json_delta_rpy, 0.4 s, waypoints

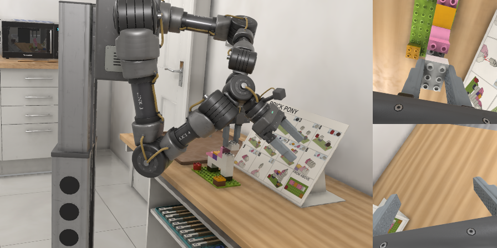R 502 -346 251, 75 -22 -63, -42 -89 -19, 110. L 406 27 147, 0 0 -100, 92 38 0, 30. Base. Camera 112 -1443 566, 9 97 -24, 99 -7 7

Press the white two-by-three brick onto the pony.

{"right": {"position": {"x": 0.5, "y": 1.0, "z": 0.1}}, "left": {"position": {"x": -2.4, "y": 2.1, "z": -12.5}, "grip": 0.00}}
